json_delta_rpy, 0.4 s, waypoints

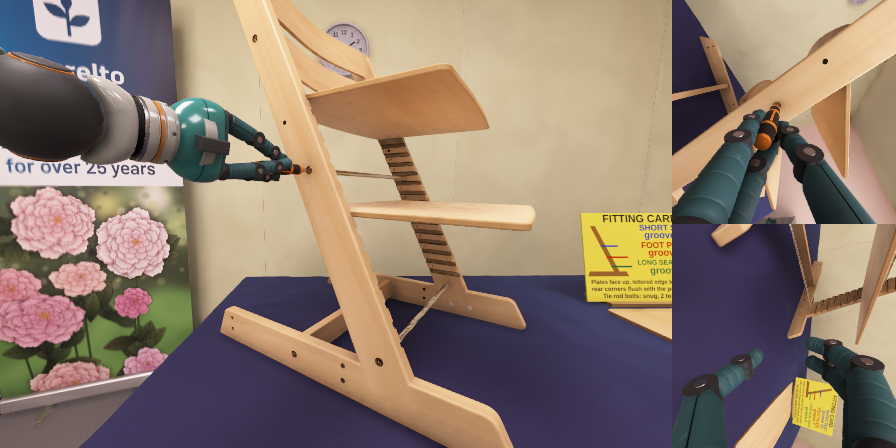R 484 -388 222, 83 25 -49, 47 15 87, 46, tips 0 -32 145, 12 31 147, -12 32 146. L 599 136 410, 87 -49 -5, -7 -23 97, 0, tips 0 -2 152, 12 -29 158, -12 -6 155. Base. Head 5 7. Camera 199 9 363, 99 9 -13, 9 -100 0

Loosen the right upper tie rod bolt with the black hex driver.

{"right": {"position": {"x": 0.8, "y": -0.2, "z": -0.7}, "rotation": {"roll": 0.0, "pitch": 0.1, "yaw": 0.0}, "thumb": {"thumb_x": 0.0, "thumb_y": 0.3, "thumb_z": 0.1}, "index": {"index_x": 0.0, "index_y": -0.2, "index_z": 0.0}, "middle": {"middle_x": 0.0, "middle_y": -0.2, "middle_z": 0.0}}, "left": {"position": {"x": 6.1, "y": 1.9, "z": 2.2}, "rotation": {"roll": -6.2, "pitch": 3.7, "yaw": 0.3}, "thumb": {"thumb_x": 0.0, "thumb_y": -39.2, "thumb_z": -25.9}, "index": {"index_x": 0.0, "index_y": 58.8, "index_z": -21.0}, "middle": {"middle_x": 0.0, "middle_y": 20.0, "middle_z": -7.0}}, "base": {"forward": -0.2, "left": 0.1, "turn_left": 0.0}, "head": {"pan": -0.1, "tilt": 0.0}}
